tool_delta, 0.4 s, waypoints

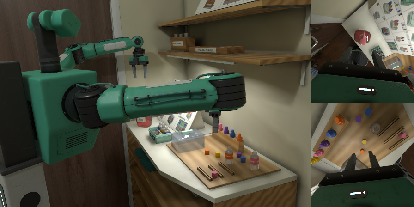R 246 406 1065, -1 100 0, -29 -1 -96, 40. L -107 218 1557, 1 100 0, 90 -1 -44, 64. Base. Camera 1347, -2 25 97, 100 6 0

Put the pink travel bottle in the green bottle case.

R641580508499500500500 L500500500 B500500500
